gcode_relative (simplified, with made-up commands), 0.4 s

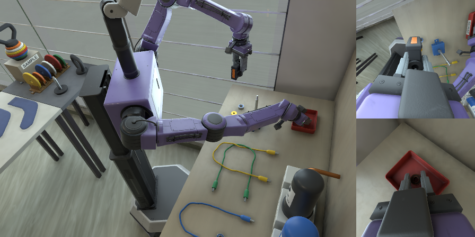R 789 -18 883, 63 32 -70, 45 -89 0, 28. L 508 154 1106, 0 0 -100, 60 -80 0, 35. Base. Camera 325 -840 1838, -10 69 -72, 99 0 -14

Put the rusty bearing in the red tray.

T1 G91 G1 X2.5 Y1.4 Z1.9 A0.0 B0.0 C0.0 S40.4
T2 G91 G1 X0.0 Y0.0 Z0.0 A0.0 B0.0 C0.0 S9.9
